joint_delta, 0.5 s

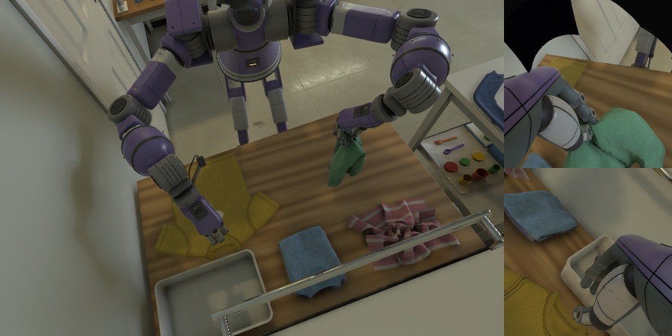R joints 107 46 -67 83 75 -63 4, 649 -196 132, 0 0 -100, 87 50 0, 26, tips 15 26 124, 21 68 126, 4 67 126, -12 68 121. L joints 130 52 -84 85 127 -95 -76, 493 213 222, 2 5 -100, 42 91 6, 0, tips 11 -46 121, 23 -51 125, 4 -58 127, -13 -49 122. Torso joints 330. Base. Camera 915 -51 872, -51 -2 -86, 15 98 -11

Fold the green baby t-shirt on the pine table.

R501500500500500499500500t500500500i500500500m500500500r500500500 L513535484533504597626500t507476488i497517492m500513493r500501500 B500500500
